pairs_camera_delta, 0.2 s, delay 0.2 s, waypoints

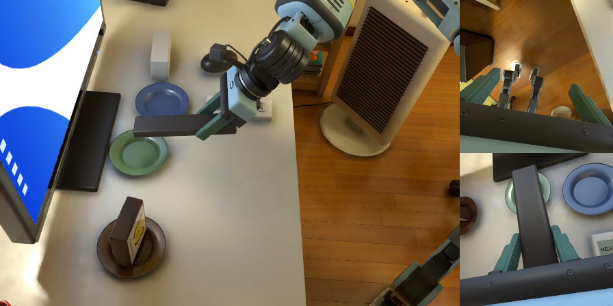R -51 -58 889, -68 51 52, -3 -73 68, 47. L 343 191 493, -8 60 79, -68 -62 40, 110. Camera 764, 9 -60 -79

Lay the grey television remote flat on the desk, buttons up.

R: position x=+21 y=-25 z=-19 rotation rx=-4.9 ry=+16.1 rz=-5.0 grip=-10 | L: position x=+0 y=+0 z=+0
